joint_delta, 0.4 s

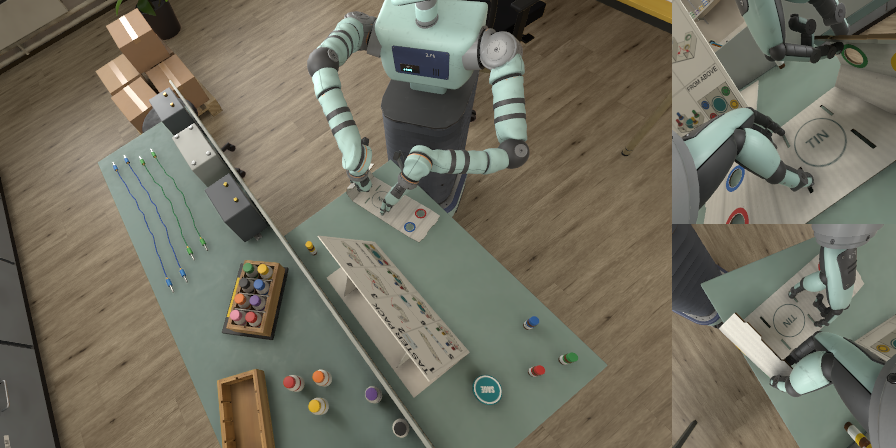R joints 125 26 -124 66 -70 84 128, 548 -81 82, -20 -68 -71, 20 68 -71, 0, tips 12 31 104, 14 46 106, 5 38 53. L joints 61 37 -45 102 68 -86 76, 555 40 14, -6 -21 -98, -96 29 0, 43, tips 15 -1 105, 13 -78 106, 5 -36 62. Torso joints 191. Base. Camera 1099 309 1092, -34 -34 -88, -40 90 -19

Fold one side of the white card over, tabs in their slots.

R511486515460511528477516t501489500i499512500m500499507 L495496496495491504499498t501498500i499500500m500500501 B500500500
